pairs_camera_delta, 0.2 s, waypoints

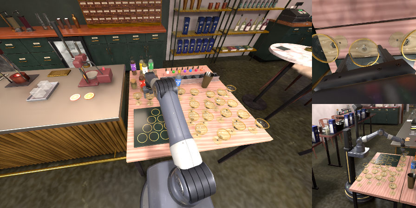R -56 -73 975, -5 57 82, 94 -24 23, 79. Base. Head -7 48. Camera 777, 0 -67 -74

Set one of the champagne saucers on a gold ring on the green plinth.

position x=+0 y=-10 z=-11 grip=-2 | base forward=+0 left=+0 turn_left=+0.0
